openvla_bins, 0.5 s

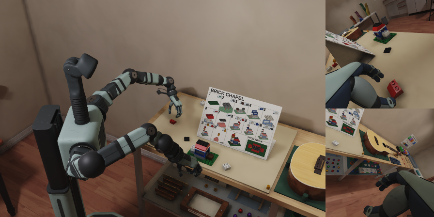R 102 257 1362, 2 82 57, 100 -7 6, 45, tips 12 10 104, 19 68 105, 5 68 105, -8 34 55. L 68 35 2139, -19 91 37, -75 -37 55, 46, tips 13 -10 104, 20 -68 105, 5 -69 105, -9 -34 56. Base. Camera 1335, -2 -81 -58

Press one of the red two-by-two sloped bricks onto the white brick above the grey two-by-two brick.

128 128 128 128 128 128 143 128 128 128 128 128 128 128 128 128 128 128 128 127 155 134 128 132 132 147 128 128 128 128 128 128 128 128 128 128 128 128 128 128 128
